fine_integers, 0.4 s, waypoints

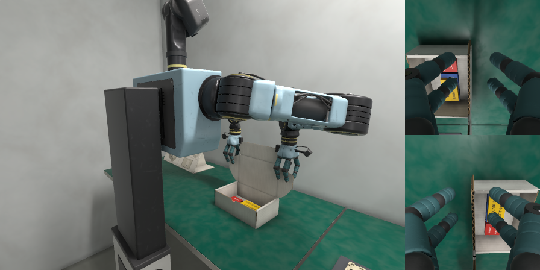R 465 -161 1009, -2 0 -100, -100 0 2, 39, tips 19 -28 131, 19 28 131, -19 28 131, -19 -28 131. L 467 130 1009, -2 0 -100, 100 -1 -2, 40, tips 19 28 131, 19 -28 131, -19 -28 131, -19 28 131. Base. Camera -303 -573 1337, 61 77 -19, 78 -62 -2
46458,-16108,100874,22136,-22037,-258,3917,1854,-2778,13093,1857,2759,13111,-1857,2780,13118,-1857,-2761,13122,46681,13020,100909,-22161,-22044,287,3972,1859,2802,13116,1857,-2790,13093,-1857,-2777,13130,-1857,2810,13107,0,0,0

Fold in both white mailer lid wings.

46503,-16103,100648,22141,-22056,-249,2915,1854,-2278,13093,1857,2259,13111,-1857,2280,13118,-1857,-2261,13122,46648,12985,100603,-22179,-22067,268,2966,1859,2302,13116,1857,-2290,13093,-1857,-2277,13130,-1857,2310,13107,13,-7,-4
